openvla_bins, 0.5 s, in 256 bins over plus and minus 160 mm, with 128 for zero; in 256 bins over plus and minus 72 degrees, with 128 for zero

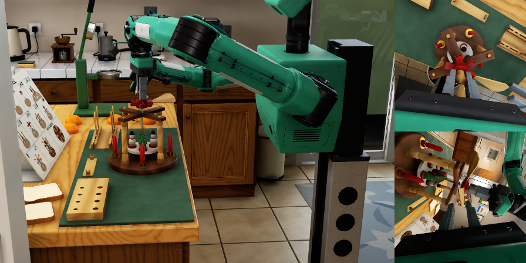R -192 -143 1802, 3 46 -89, 48 -78 -39, 24. L -174 -116 1662, -1 96 30, -34 -28 90, 20. Base. Camera 632, 1 -95 -30

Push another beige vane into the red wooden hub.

99 139 152 154 181 106 56 128 128 128 128 131 129 22 128 128 128
